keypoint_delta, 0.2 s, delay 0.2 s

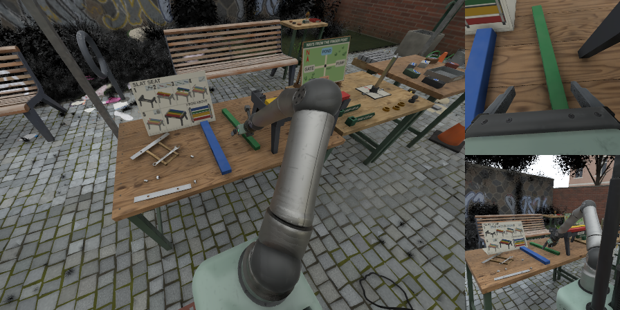R 55 622 735, -24 76 60, 92 0 38, 109. Camera 678, 0 75 67, 100 0 0

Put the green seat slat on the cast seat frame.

R499531502499500498499501498
